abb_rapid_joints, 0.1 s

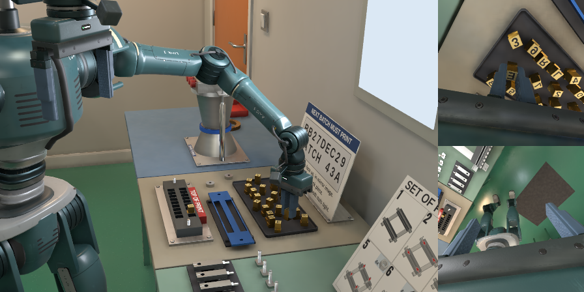R joints 151 41 -119 102 -45 97 -128, 370 -192 520, 0 0 -100, 0 -100 0, 110. L joints 76 57 -110 68 -85 58 -100, 482 447 48, 0 0 -100, -93 37 0, 15. Torso joints 490. Base. Camera 887 -753 749, -42 82 -38, 89 46 0
T_ROB_R: MoveAbsJ [151.1,40.6,-118.7,101.8,-44.6,97.2,-127.7], vmax, fine, tool0;
T_ROB_R: g_MoveTo 110.0;
T_ROB_L: MoveAbsJ [76.1,56.8,-109.7,68.2,-85.1,58.1,-100.3], vmax, fine, tool0;
T_ROB_L: g_MoveTo 15.3;
Set_torso [489.6];
Set_base [0.0,0.0,0.0];

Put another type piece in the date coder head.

T_ROB_L: MoveAbsJ [80.0,60.5,-109.3,74.1,-86.8,61.7,-95.0], vmax, fine, tool0;
T_ROB_L: g_MoveTo 0.0;
Set_base [-0.1,0.0,0.0];
